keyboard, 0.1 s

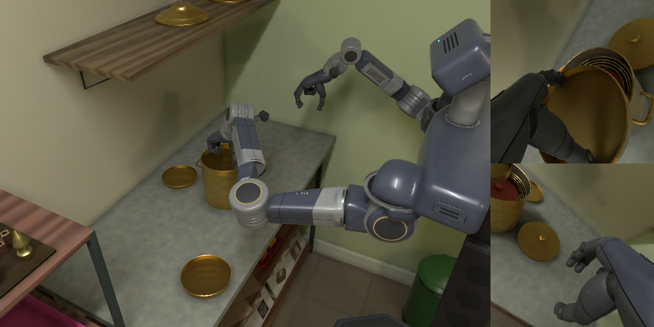R 220 682 1300, 0 100 -1, -92 0 39, 54, tips 15 12 125, 24 81 125, 6 81 125, -10 40 66, -21 39 59. L -73 766 1089, -1 100 -7, 53 -6 -85, 96, tips 18 13 123, 22 -126 113, 9 -125 119, -10 -40 66, -21 -39 60. Base. Camera 970, -1 58 81, 100 1 0

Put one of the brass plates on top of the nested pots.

L> a1 w17
